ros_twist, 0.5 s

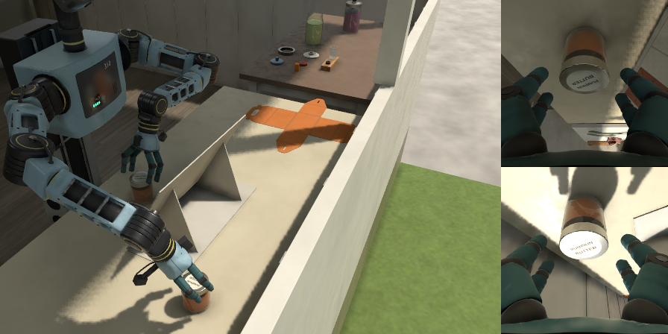R 599 -421 96, 25 34 -91, -80 60 0, 88, tips 19 -52 132, 19 51 132, -19 51 132, -19 -50 132. L 273 -97 94, -9 -41 -91, 98 -21 -1, 85, tips 19 50 131, 19 -51 132, -19 -51 132, -19 51 132. Base. Camera 945 -1030 905, -26 77 -58, 95 32 1

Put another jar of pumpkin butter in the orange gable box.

right_twist: {linear: {x: 0.001, y: 0.001, z: -0.070}, angular: {x: 0.00, y: 0.00, z: 0.00}}
right_gripper: {position: 0.076}
right_thumb: {thumb_x: 0.000, thumb_y: 0.009, thumb_z: 0.000}
right_index: {index_x: 0.000, index_y: -0.012, index_z: 0.000}
right_middle: {middle_x: 0.000, middle_y: -0.012, middle_z: 0.000}
right_ring: {ring_x: 0.000, ring_y: 0.015, ring_z: 0.000}
left_twist: {linear: {x: 0.000, y: -0.002, z: -0.070}, angular: {x: 0.00, y: 0.00, z: 0.00}}
left_gripper: {position: 0.071}
left_thumb: {thumb_x: 0.000, thumb_y: -0.015, thumb_z: 0.000}
left_index: {index_x: 0.000, index_y: 0.013, index_z: 0.000}
left_middle: {middle_x: 0.000, middle_y: 0.013, middle_z: 0.000}
left_ring: {ring_x: 0.000, ring_y: -0.013, ring_z: 0.000}
cmd_vel: {linear: {x: 0.000, y: 0.000}, angular: {z: 0.000}}
